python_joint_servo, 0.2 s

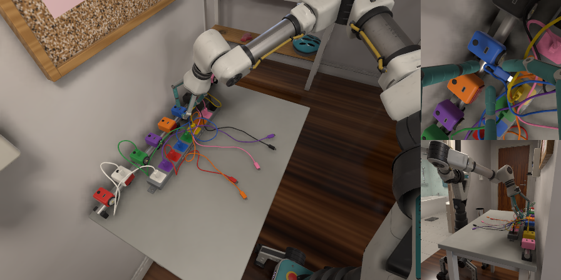R joints 119 57 -123 118 71 -61 -113, 668 -275 99, 43 0 -90, -90 1 -43, 34, tips 0 -23 200, 21 12 200, -21 12 200. Torso joints 276. Base. Camera 277 201 681, 32 -53 -79, -88 -47 -4
arm.servo_j([2.085, 0.993, -2.152, 2.060, 1.232, -1.056, -1.973])
arm.gripper.move(0.034)
arm.move_thumb(0.000, -0.023, 0.200)
arm.move_index(0.021, 0.012, 0.200)
arm.move_middle(-0.021, 0.012, 0.200)
torso.move(0.276)
base.move(0.000, 0.000, 0.000)

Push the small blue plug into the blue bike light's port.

arm.servo_j([2.050, 0.996, -2.161, 2.060, 1.184, -1.032, -1.951])
arm.move_thumb(0.000, -0.024, 0.200)
arm.move_middle(-0.021, 0.011, 0.200)
